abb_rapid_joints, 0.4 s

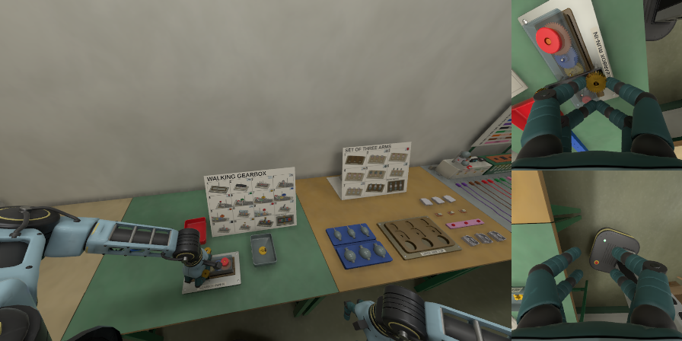R joints 52 76 -100 133 -132 65 49, 262 -255 128, -1 0 -100, -95 -32 1, 41, tips 19 -29 131, 19 28 131, -19 28 131, -19 -29 131. L joints 67 63 -114 118 -127 60 -112, 317 257 95, 0 5 -100, -100 1 0, 22, tips 18 18 130, 19 -20 131, -19 -5 126, -19 5 126. Torso joints 831. Base. Camera 136 17 780, 74 15 -66, 20 -98 0
T_ROB_R: MoveAbsJ [52.2,75.6,-100.5,132.9,-132.0,64.6,49.4], vmax, fine, tool0;
T_ROB_R: g_MoveTo 41.2;
T_ROB_R: Set_thumb [18.8,-29.0,131.3];
T_ROB_R: Set_index [18.6,28.4,130.8];
T_ROB_R: Set_middle [-18.6,28.4,131.2];
T_ROB_R: Set_ring [-18.6,-29.1,130.6];
T_ROB_L: MoveAbsJ [66.6,63.4,-114.1,118.5,-126.6,60.4,-112.0], vmax, fine, tool0;
T_ROB_L: g_MoveTo 21.5;
T_ROB_L: Set_thumb [18.4,18.0,130.1];
T_ROB_L: Set_index [18.6,-19.7,130.6];
T_ROB_L: Set_middle [-18.6,-5.4,126.5];
T_ROB_L: Set_ring [-18.6,4.9,126.2];
Set_torso [831.4];
Set_base [0.0,0.0,0.0];

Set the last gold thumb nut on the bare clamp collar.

T_ROB_R: MoveAbsJ [52.3,75.7,-100.5,133.1,-131.9,64.8,49.5], vmax, fine, tool0;
T_ROB_R: g_MoveTo 41.5;
T_ROB_R: Set_index [18.6,28.7,130.9];
T_ROB_R: Set_middle [-18.6,28.8,131.2];
T_ROB_R: Set_ring [-18.6,-29.5,130.6];
T_ROB_L: MoveAbsJ [73.7,60.9,-121.6,117.5,-126.5,56.6,-157.2], vmax, fine, tool0;
T_ROB_L: g_MoveTo 7.0;
T_ROB_L: Set_thumb [18.4,-2.1,122.1];
T_ROB_L: Set_index [18.6,12.2,114.7];
T_ROB_L: Set_middle [-18.6,11.6,116.5];
T_ROB_L: Set_ring [-18.6,-11.0,117.3];
Set_torso [830.5];
